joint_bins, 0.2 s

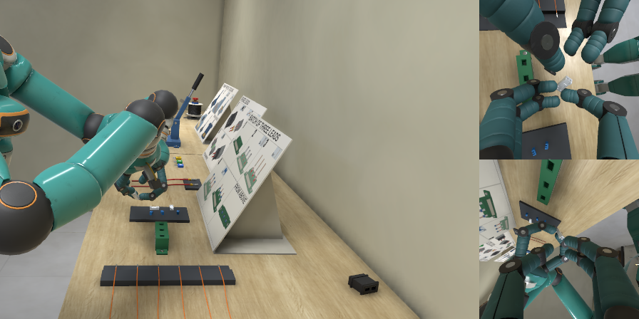R joints 56 46 -34 115 88 -71 -148, 414 -12 142, -5 72 -70, -87 -37 -32, 16, tips 0 -17 145, 12 16 146, -12 16 146. L joints 60 32 -33 101 79 -100 54, 420 29 89, -21 -42 -89, -97 20 14, 2, tips 0 11 129, 12 -11 131, -12 -6 129. Torso joints 451. Base. Camera 420 -1020 435, 21 95 -22, 98 -19 9

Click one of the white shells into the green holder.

128 128 128 128 128 128 128 33 128 128 128 128 128 128 128 128 128 128 127 129 127 129 128 130 0 128 128 128 128 128 128 128 128 128 128 128 128 128
